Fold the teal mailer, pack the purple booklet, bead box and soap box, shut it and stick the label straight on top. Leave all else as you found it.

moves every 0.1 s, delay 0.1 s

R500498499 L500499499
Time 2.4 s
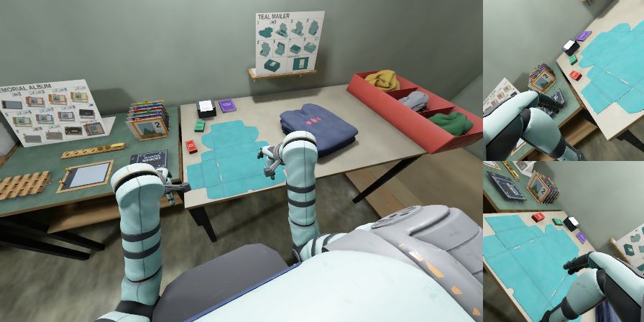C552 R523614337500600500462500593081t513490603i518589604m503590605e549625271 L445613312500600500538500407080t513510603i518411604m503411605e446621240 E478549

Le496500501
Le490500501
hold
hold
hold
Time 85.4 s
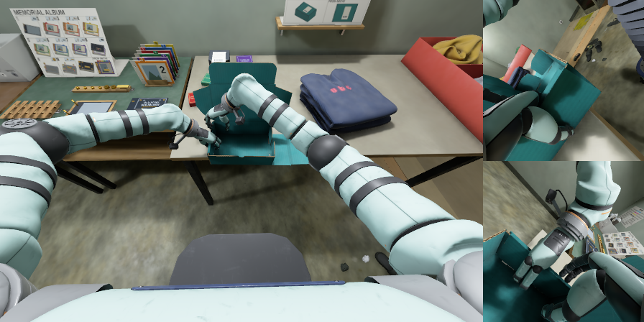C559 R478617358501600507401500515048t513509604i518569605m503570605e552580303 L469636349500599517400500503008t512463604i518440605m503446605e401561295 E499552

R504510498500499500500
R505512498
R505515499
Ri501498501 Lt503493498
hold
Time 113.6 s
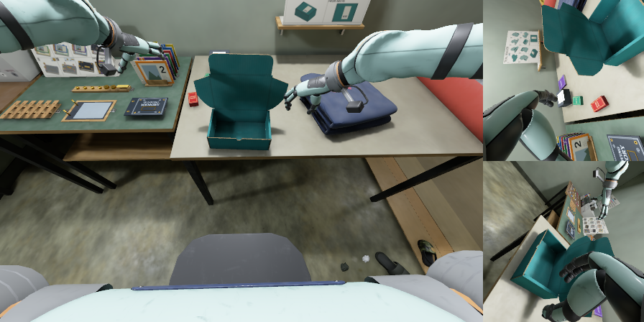C559 R544580344507598520407499537048t512509605i518569605m504569605e612515282 L421567377460583540427498432080t512526594i518395594m503395595e388520281 E499552

R521457477498510500500e515488467 L465474502506490504500
R520458477497509500500 L472478501505493503500
R518463480497508500500 L484487500503496502500
R515470485498507500500 L495495500
R509483492
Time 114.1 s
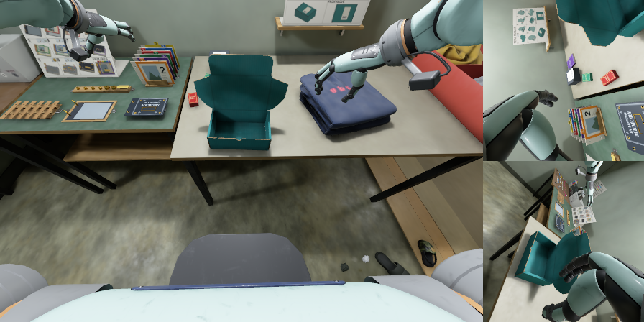C559 R554559333509598516415499553048t512509605i518569605m504569605e621510264 L406557378451577541437500422080t512526594i518395594m503395595e385517275 E499552

R503494497499501500500
hold
hold
hold
hold
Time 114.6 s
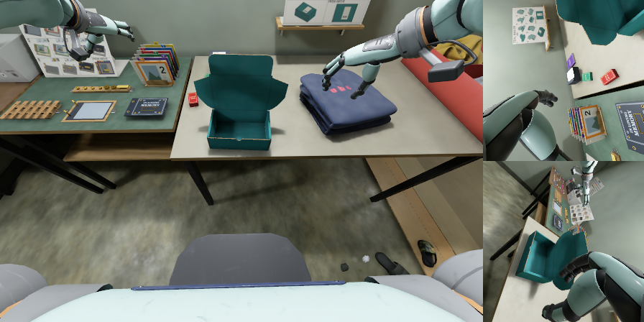C559 R556557332509599515416500554048t512509605i518569605m504569605e622510261 L406557378450577540437500422080t512526594i518395594m503395595e385517275 E499552

R501498498
L501499499
hold
hold
hold
R500500499 L500500499
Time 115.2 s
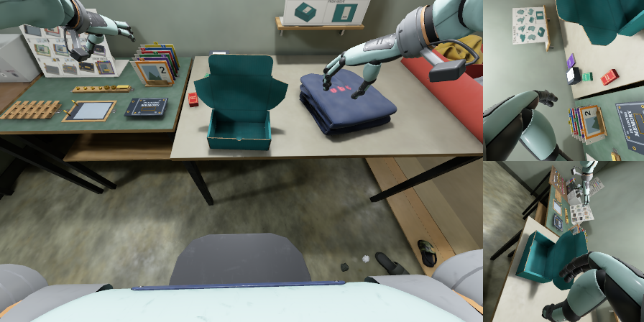C559 R556557332509599515416500554048t512509605i518569605m504569605e622510261 L406557378450577540437500422080t512526594i518395594m503395595e385517275 E499552

R500505499e501511505 L500505500e498514504
R500512500e503524507 L501513500e496527506
R500519501499500500500e504532508 L500520500499500500500e495533506
R500523501e505536509 L500523501e494536506
R500526500e505535508 L500526500e494536506
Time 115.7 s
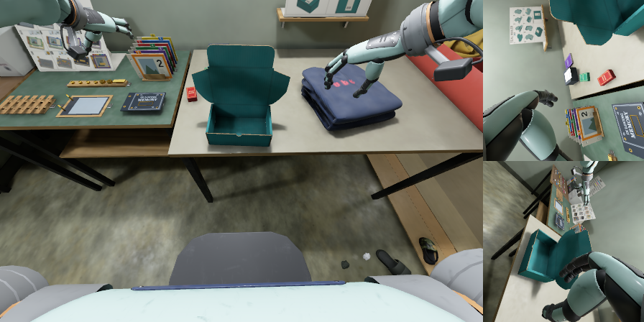C561 R556556329509599514416500554048t512509605i518569605m504569605e623513260 L406557376450577540437499422080t512526594i518395594m503395595e383521274 E499552

R500524498e504531506 L500524499e494532505
R500520498500500500500e503528506 L500520498e496529505
R500518498e502527506 L500519498e496528505
R500519499e502529507 L499520499e496529506
R500520500e502529507 L500519500e497529506
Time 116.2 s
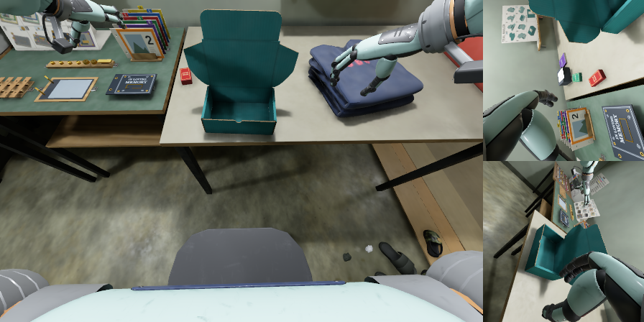C564 R556557323509599514416501554048t512509605i518569605m504569605e626518256 L407558370450577540437499422080t512526594i518395594m503395595e380526269 E499552

R500519500e502527506 L500518499e497528506
R500518499e502527506 L500518498e497528506
R500517498e502527506 L500517498e497527506
R501516498e501526506 L500516498e497526506
R501516498e501525505 L500515499e497527507
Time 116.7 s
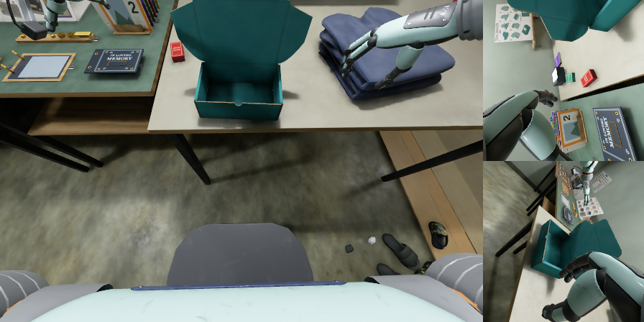C568 R556553314510599514416501554048t512509605i518569605m504569605e628517249 L407554361450577540437499422080t512526594i518395594m503395595e378525262 E499552

R500517498e501525506 L500515499e497528507
R500515498e501525505 L500515498e497527506
R500513498e501525505 L500512497e497527506
R500508497501500500500e500524506 L500506497e498526506
R500501497e500514504 L500499498501500500500e499516505
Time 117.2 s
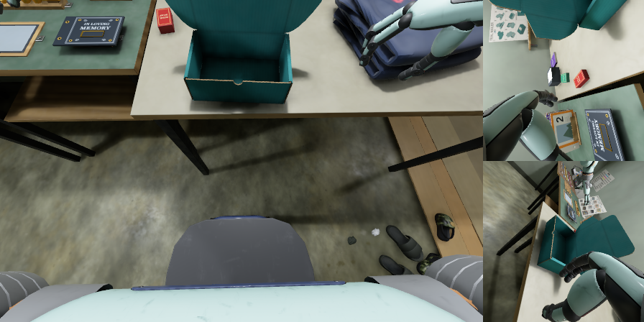C572 R557547305509599514416501554048t512509605i518569605m504569605e629515242 L407547352450577540437499422080t512526594i518395594m503395595e376524255 E499552

L500496498e500506503
hold
R500499498
R500500500
hold
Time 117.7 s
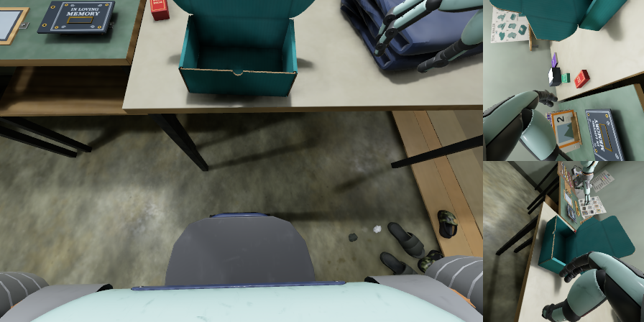C574 R557542302509598515416500554048t512509605i518569605m504569605e629514240 L407543349450577541437500422080t512526594i518395594m503395595e375524254 E499552

B503504494
L500499498 B510514480
B519525464
B527534450
B533540440
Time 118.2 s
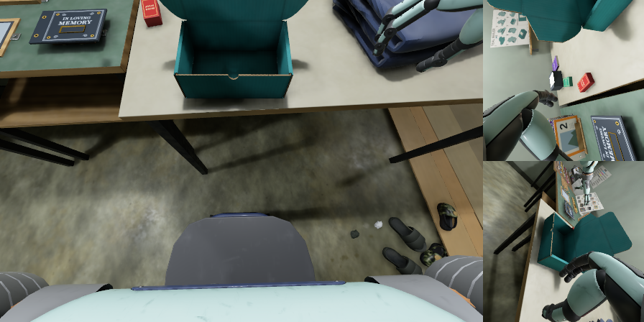C573 R556543303509598515416499554048t512509605i518569605m504569605e628515242 L407542349450576541437500422080t512526594i518395594m503395595e374524255 E499552

B535542436
B534542437
B530538443
B524530455
B516521470
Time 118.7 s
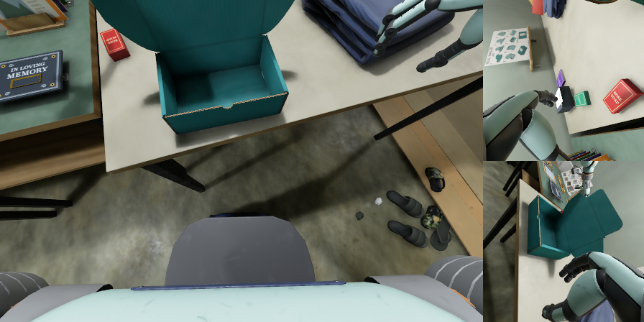C574 R557543302510599514416500554048t512509605i518569605m504569605e629514238 L407543349451577540437500422080t512526594i518395594m503395595e375523257 E499552

B507510486
hold
B501500499
B501501498
B502502497
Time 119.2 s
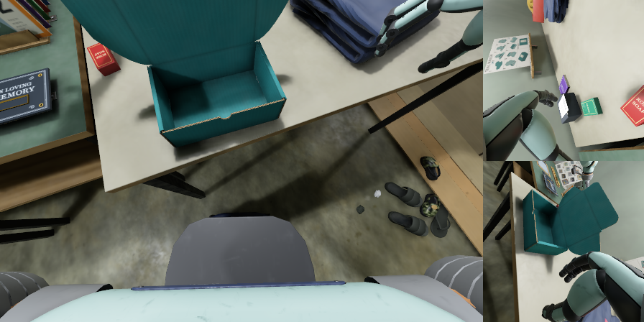C574 R557543302509598515416500554048t512509605i518569605m504569605e629514239 L407543348450577541437500422080t512526594i518395594m503395595e375523253 E499552

B502503496
B503504494
B503505493
B503505493
B504505492
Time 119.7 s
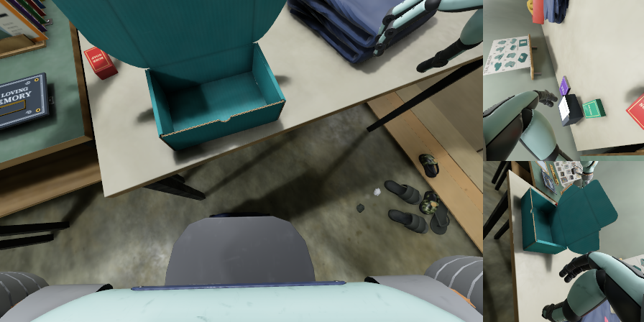C574 R557543302509599514416500554048t512509605i518569605m504569605e629514240 L407543349450577540437500422080t512526594i518395594m503395595e375523253 E499552

B505506491
B505507490
B505508490
B506508489
B506508489
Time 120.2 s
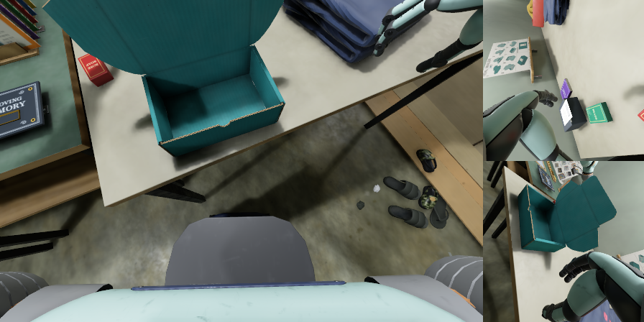C574 R557543302509599514416500554048t512509605i518569605m504569605e629514240 L407543349450577540437500422080t512526594i518395594m503395595e375524254 E499552

B506508488
B506508488
B506508488
B506508488
B506509488
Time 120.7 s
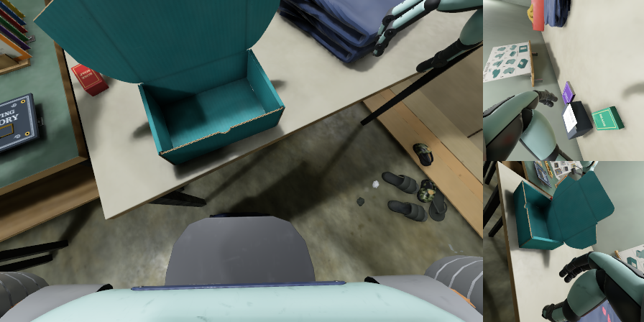C574 R557543302509599514416500554048t512509605i518569605m504569605e629514240 L407543349450577540437500422080t512526594i518395594m503395595e375524253 E499552

B506509488
B506508488
B506508488
B506508488
B506507489
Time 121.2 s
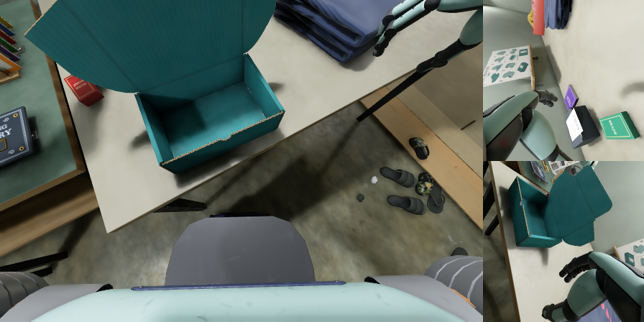C574 R557543302510599514416500554048t512509605i518569605m504569605e629514240 L407543349450577540437500422080t512526594i518395594m503395595e375524254 E499552

B506507490
B505507491
B504506491
B504505492
B504505492
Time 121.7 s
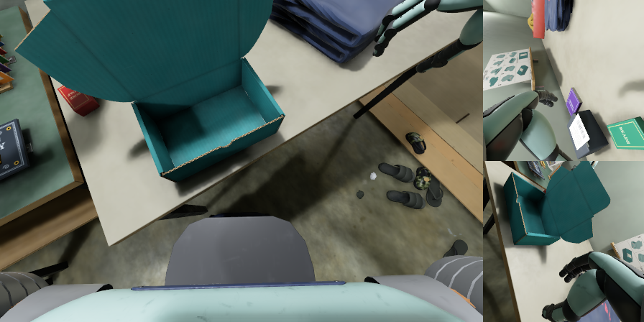C574 R557543302510599514416500554048t512509605i518569605m504569605e629514240 L407543349450577540437500422080t512526594i518395594m503395595e375523253 E499552

B503505493
B503504495
B502503496
B502502496
B501502497
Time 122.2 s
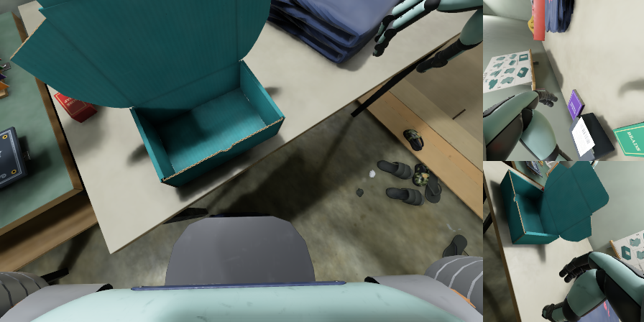C574 R557543302510599514416500554048t512509605i518569605m504569605e629514240 L407543349450577540437500422080t512526594i518395594m503395595e375524253 E499552

hold
hold
hold
hold
hold
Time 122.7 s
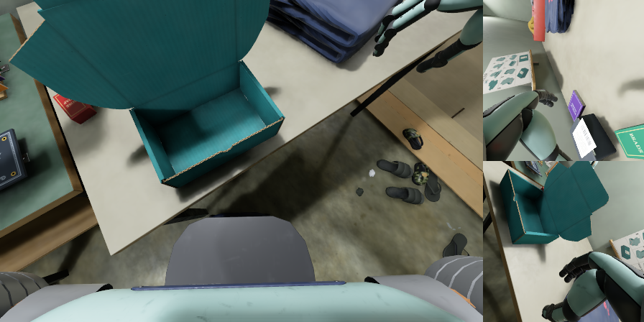C574 R557543302509599514416500554048t512509605i518569605m504569605e629514240 L407543349450577540437500422080t512526594i518395594m503395595e375524253 E499552

hold
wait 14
B507499492
B520498477
B532497463
B538496457
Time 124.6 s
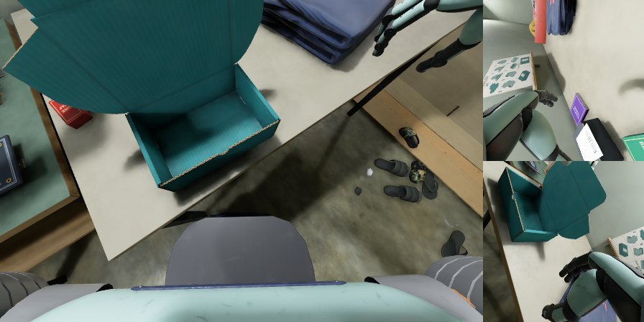C573 R557542303510598515416500554048t512509605i518569605m504569605e630515243 L407543350451577541437501423080t512526594i518395594m503395595e376524256 E499552

B535497460
B524498472
hold
hold
hold
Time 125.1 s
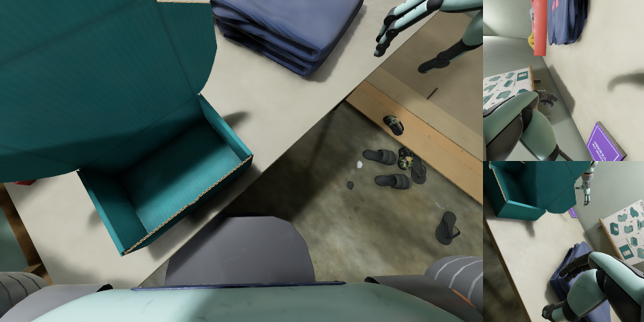C574 R557543301509599514416500554048t512509605i518569605m504569605e629514237 L407543348450577540437499422080t512526594i518395594m503395595e374523250 E499552

hold
hold
hold
hold
hold
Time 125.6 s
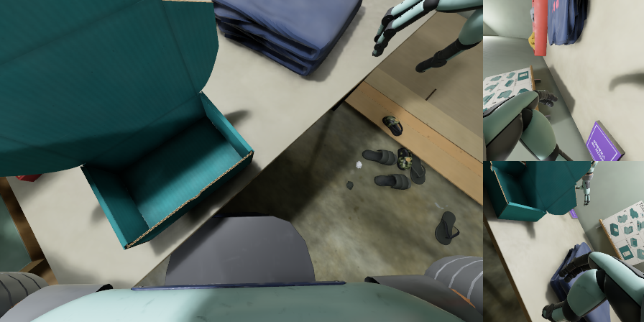C574 R557543302509599514416500554048t512509605i518569605m504569605e629514239 L407544349450577540437500422080t512526594i518395594m503395595e375523253 E499552

hold
hold
L500499500 E503496
E518477
E543446
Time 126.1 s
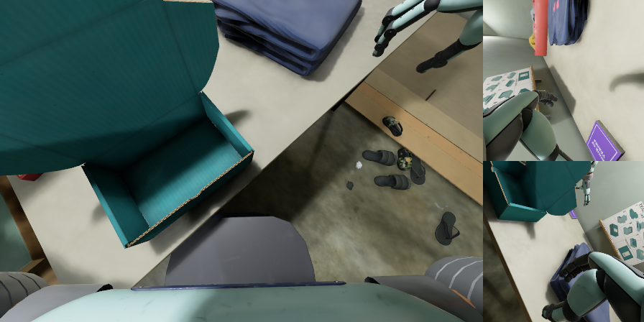C573 R557543302510599514416500555048t512509605i518569605m504569605e629514239 L407543349451577540437500423080t512526594i518395594m503395595e375524253 E499552

E570413
E590389
E597381
E590389
E570414
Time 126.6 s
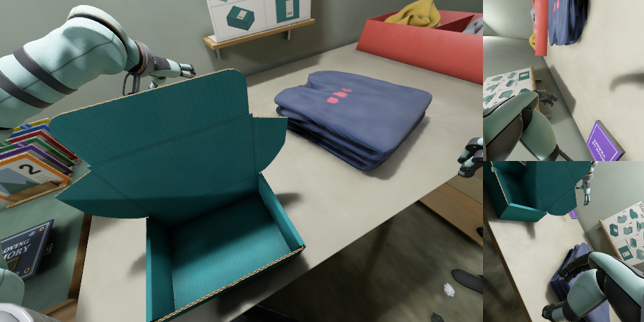C546 R577551272514599510440500580048t512509605i518569605m504569605e624522188 L452551366467577555414500449080t512526594i518395594m503395595e390532287 E520526

E542449
hold
hold
hold
hold
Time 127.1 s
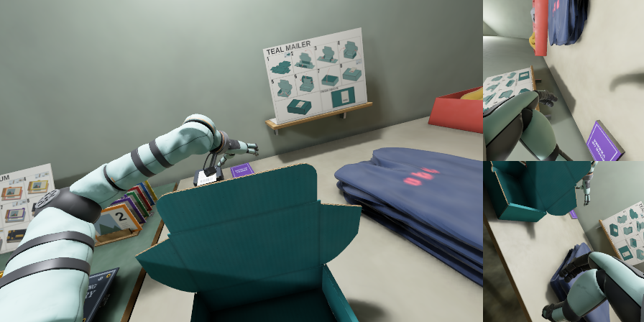C526 R584558250516599507460500592048t512509605i518569605m504569605e610530158 L485558372481577561405500470080t512526594i518395594m503395595e405539309 E534509

hold
hold
L499505508
L499513519500501500500
L498519527500502500500
L498523532501503500500
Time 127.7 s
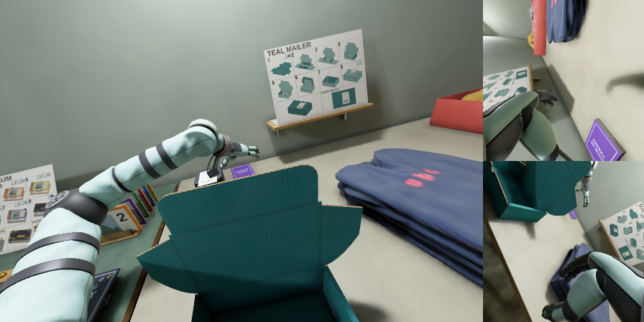C526 R584558250516599507460500592048t512509605i518569605m504569605e610530158 L485563378482577561404500472080t512526594i518395594m503395595e407541311 E534508

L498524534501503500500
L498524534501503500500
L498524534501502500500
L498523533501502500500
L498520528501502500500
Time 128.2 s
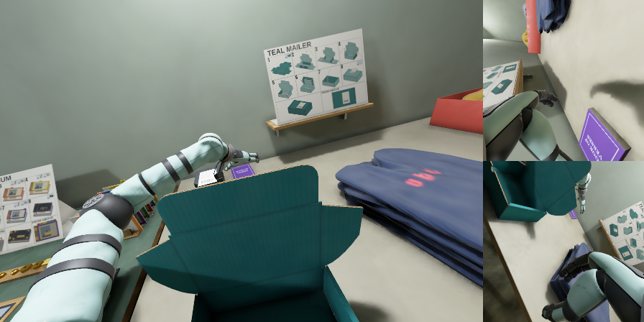C526 R584558250516599507460500592048t512509605i518569605m504569605e610530158 L484577397485577562403499477080t512526594i518395594m503395595e414549316 E534508

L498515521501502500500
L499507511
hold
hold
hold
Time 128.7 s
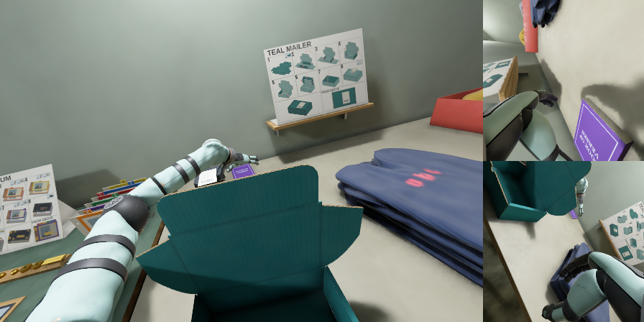C526 R584558249516599507460500592048t512509605i518569605m504569605e610530157 L484583405486577563402500479080t512526594i518395594m503395595e420554318 E534508

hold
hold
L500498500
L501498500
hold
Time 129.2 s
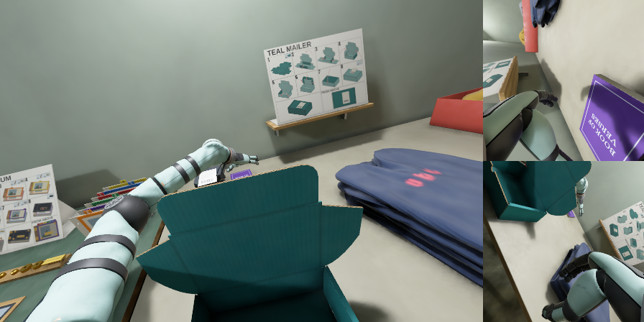C526 R584558250516599507460500592048t512509605i518569605m504569605e610530158 L484583405486577563402500479080t512526594i518395594m503395595e420554318 E534508

hold
L499498499
hold
L497501497497501498500
L494507495492502496500
L493512494488503495500
L493513493486504495500
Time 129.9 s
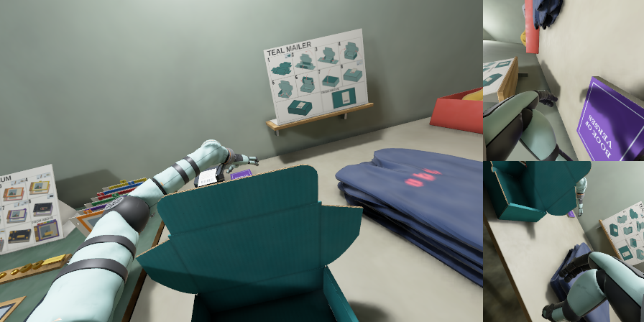C526 R584558250516599507460500592048t512509605i518569605m504569605e610530158 L483585404489580558402501480080t512526594i518395594m503395595e420555318 E534508

L493514494488503495500
L495517497492502496500
L497519500496501498500
L498519501
L499513501
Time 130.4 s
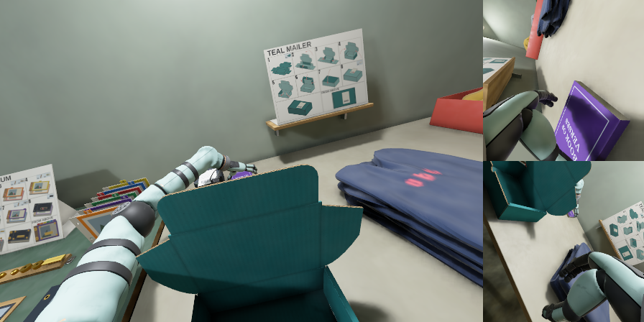C526 R584558250516599507460500592048t512509605i518569605m504569605e610530158 L481594402498590543401505484080t512526594i518395594m503395595e422560319 E534508

L499505500
hold
hold
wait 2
Lt500495503i500506504m500505504
Lt500489507i500511508m500511508
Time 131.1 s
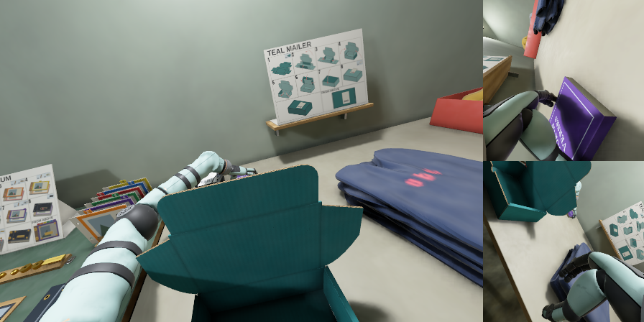C526 R584558250516599507460500592048t512509605i518569605m504569605e610530158 L480599403498590543401505484080t512526594i518395594m503395595e423562319 E534508

Lt500489507i500512508m500512508
Lt501494504i500513507m500513506
Lt501502499i500505502m500500499
Lt501500499i500506502
Lt500498500i500504501
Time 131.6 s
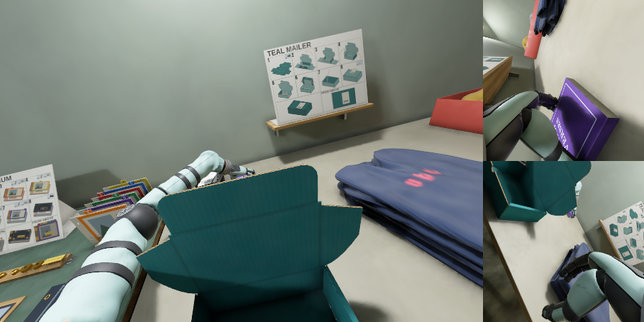C526 R584558250516599507460500592048t512509605i518569605m504569605e610530158 L481599403498590543401506484080t512520599i517403601m503406603e423562319 E534508

Lt500493503i501507503m500503502
Lt500495502i500507503m500504502
hold
Lt501498501i500508503
Lt501497501m500502500
Lt501496501i500509503
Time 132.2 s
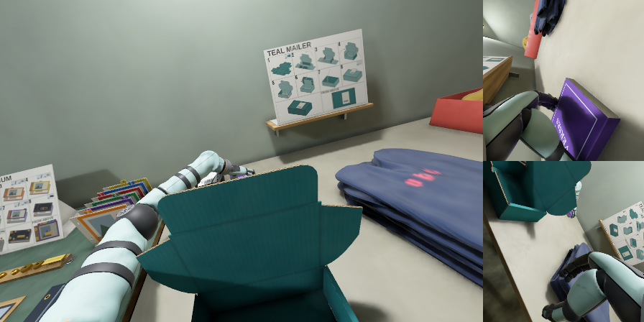C526 R584558250516599507460500592048t512509605i518569605m504569605e610530158 L481599403498590543401506484080t512518599i517406601m503407603e423562319 E534508

hold
Lt501494503i500510504m500503501
hold
Lt501492503i500511504
hold
Lt501489503i500513504m500504501
hold
Lt500489503i500515504m500505501
hold
L500499499t500488504i500516505m500506501
L500496499
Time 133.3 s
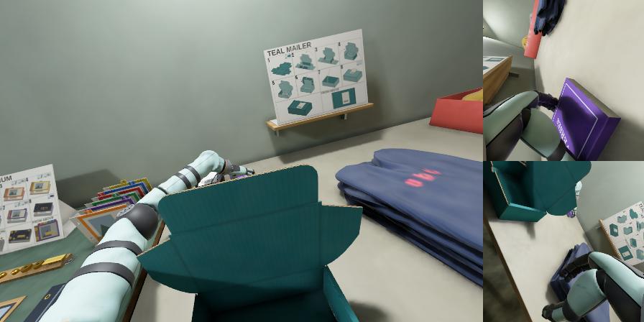C526 R584558250516599507460500592048t512509605i518569605m504569605e610530158 L481599403498590543401505484080t512516600i517406602m503408604e423562319 E534508

L500487497
L500473493500500500500e498486500
L500462488e495480500
L501455485
L502453483500501500500
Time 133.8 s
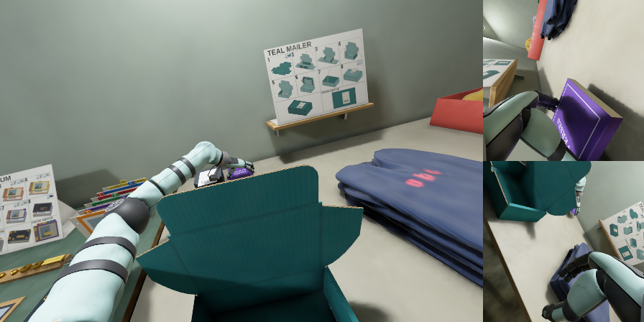C526 R584558249516599507460500592048t512509605i518569605m504569605e610530157 L481589400498590543401505484080t513517600i517406602m503408604e420556318 E534508

L503454482
L507460475499504500500
L513467465499508500500
L515476461500509500500
L514483463500509500500
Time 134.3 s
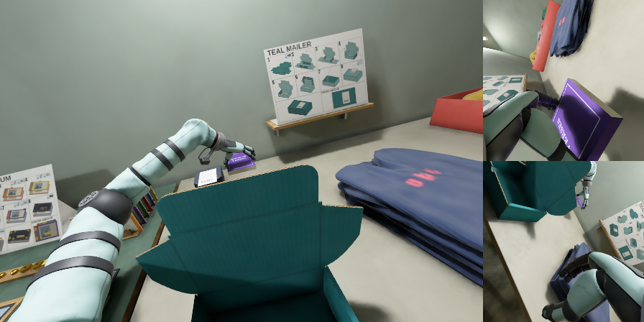C526 R584558249516599507460500592048t512509605i518569605m504569605e610530157 L485566385501590543400505492080t513517600i517406602m503408604e415546316 E534508

L510489474499507500500
L505495488
Lt498488503i500515504
hold
hold
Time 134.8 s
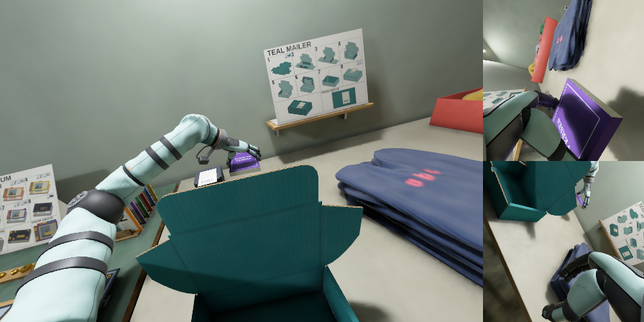C526 R584558250516599507460500592048t512509605i518569605m504569605e610530158 L489563377504591542400505500080t513517600i518406602m503408604e412544314 E534508

B499499503
B495495511
B490489522
B485483534
B480477545
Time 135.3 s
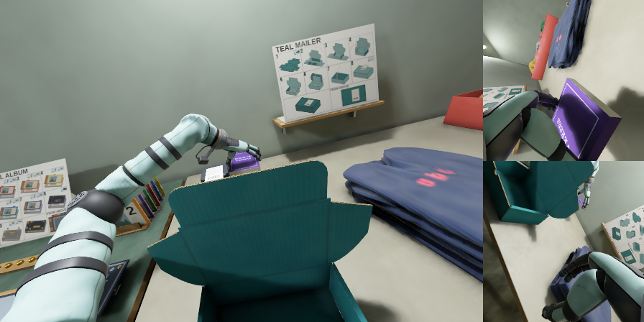C526 R584558249516599506460501592048t512509605i518569605m504569605e610529156 L489563376504591542400505500080t513516600i518406602m503408604e412544313 E534508

B477473555
B474469562
B471465568
B469463573
L501496497501500500500 B469462576
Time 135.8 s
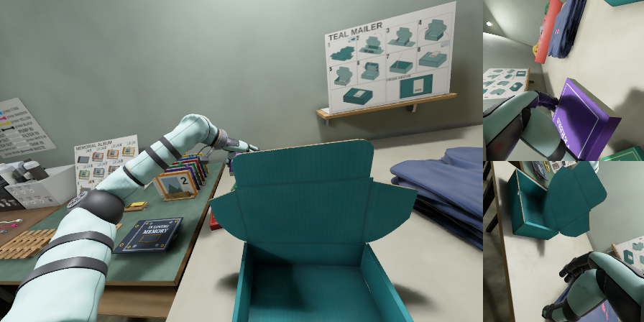C526 R584558249516599506460500592048t512509605i518569605m504569605e608530156 L489563377505591542400505500080t513516600i518406602m503408604e415544318 E534508

L500497498 B469462575
B469463574
Lt498491502i500516504m500507501 B470465570
B473468564
B476471557
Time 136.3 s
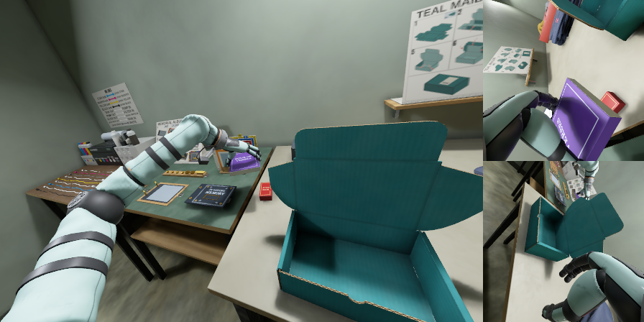C526 R584558250516599507460500592048t512509605i518569605m504569605e609530157 L489563377505590543400505500080t513516600i518406602m504408604e415545318 E534508

B479476549
B484482538
B489487526
B493493514
hold
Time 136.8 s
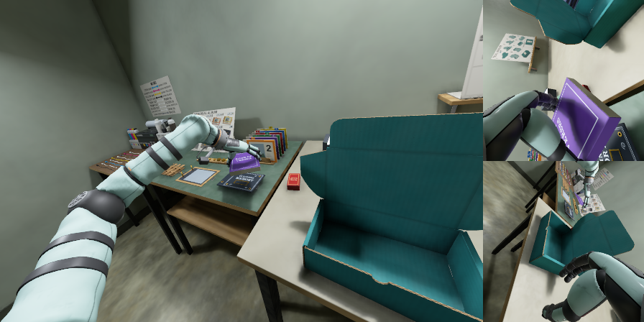C526 R584558250516599507460500592048t512509605i518569605m504569605e610530158 L489563377505590543400505500080t513516600i518406601m504408604e413545316 E534508

hold
hold
hold
hold
hold
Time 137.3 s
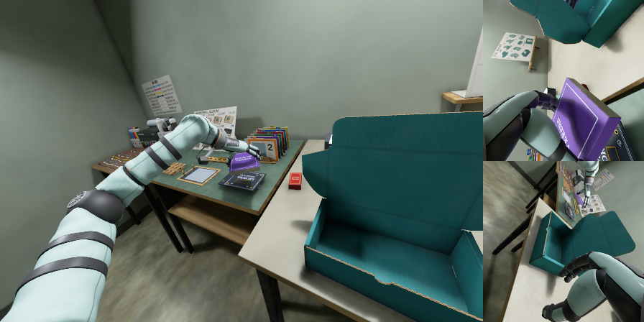C526 R584558250516599507460500592048t512509605i518569605m504569605e610530157 L489563377505590542400505500080t513516600i518406601m504408604e412544314 E534508

hold
hold
E493503
E470514
E439529
Lt498492502i499516505m500508501 E410544
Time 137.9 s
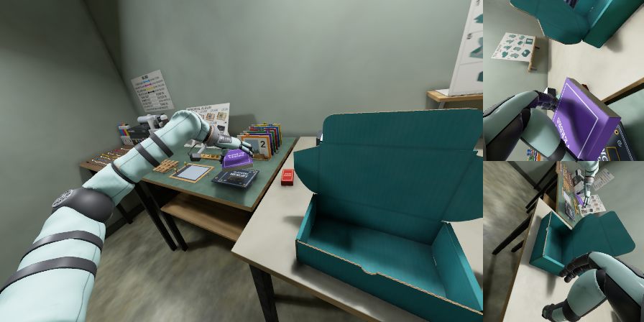C529 R583557255515599508454500589048t512509605i518569605m504569605e614529165 L479562376502590543400505493080t513516600i518406601m504408604e406543308 E530510

E395551
E399549
E422538
hold
hold
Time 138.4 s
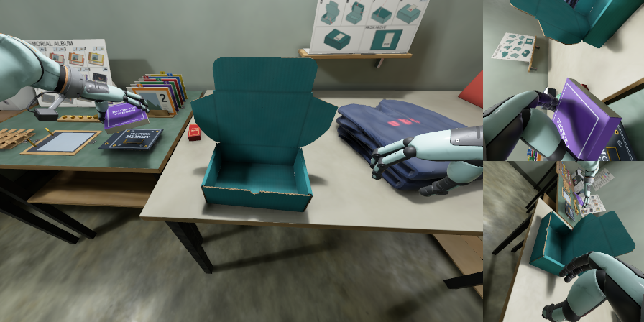C545 R562551290511599514420500560048t512509605i518569605m504569605e629523222 L417556354483590539413505451080t513516600i518406602m504408604e380537261 E503523

hold
Lt499492502i500518505
hold
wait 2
L507500485500503500500
L515502471500505500500
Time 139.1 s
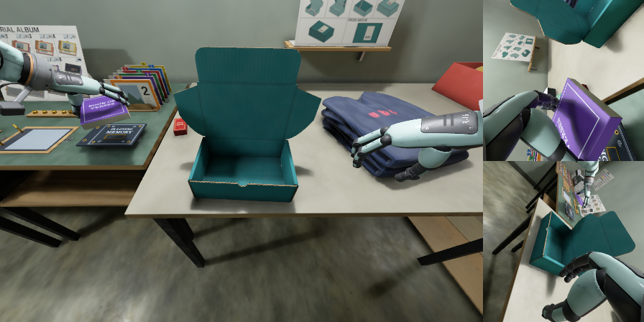C547 R558550294510599514417500555048t512509605i518569605m504569605e629522231 L408555349481590538416505445080t513516600i518406602m504408604e378537254 E499525

L520503461500507500500
L524504456499509499500
L531505459498510499500
L538505466498510499500
L543505475498510499500
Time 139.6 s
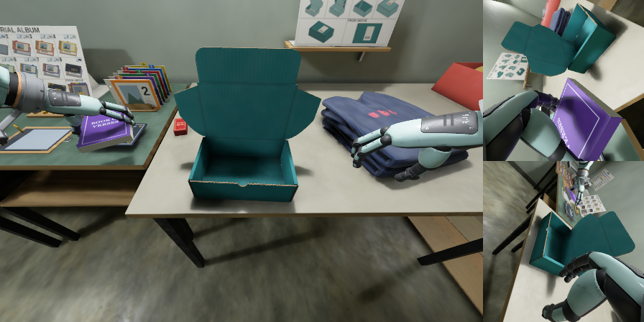C547 R558550294510599514417500555048t512509605i518569605m504569605e629522231 L419558332485590540410505456080t513516600i518406602m504408604e372533241 E499525

L547504482498510500500
L550503488499509500500
L551503492499509499500e514509532
L551503494499509499500
L550502494499509499500
